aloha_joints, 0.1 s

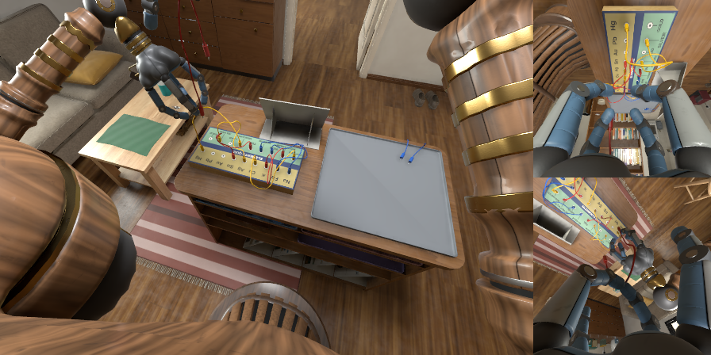R joints -18 113 -77 54 106 -98 -12, 582 363 547, 0 26 -97, -1 96 26, 0, tips 0 -7 162, 115 0 177, 0 8 162, -116 0 177. L joints 81 75 -71 108 110 -98 -105, 563 414 273, 0 -52 -86, 70 61 -37, 49, tips 0 34 179, 35 0 179, 0 -35 179, -35 0 179. Torso joints 291. Base. Camera 104 27 723, 53 17 -83, 31 -95 0
[1.416, 1.315, -1.239, 1.885, 1.913, -1.706, -1.825, 0.25, 0.000, 0.034, 0.179, 0.035, 0.000, 0.179, 0.000, -0.035, 0.179, -0.035, 0.000, 0.179, -0.318, 1.972, -1.348, 0.945, 1.842, -1.712, -0.212, 0.00, 0.000, -0.007, 0.162, 0.115, 0.000, 0.177, 0.000, 0.008, 0.162, -0.116, 0.000, 0.177, 0.291, 0.000, 0.000, 0.000]

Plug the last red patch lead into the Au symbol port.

[1.416, 1.315, -1.239, 1.885, 1.913, -1.706, -1.825, 0.25, 0.000, 0.034, 0.179, 0.035, 0.000, 0.179, 0.000, -0.034, 0.179, -0.035, 0.000, 0.179, -0.317, 1.973, -1.347, 0.946, 1.842, -1.712, -0.212, 0.00, 0.000, -0.003, 0.160, 0.116, 0.000, 0.177, 0.000, 0.000, 0.157, -0.116, 0.000, 0.177, 0.291, 0.000, 0.000, 0.000]
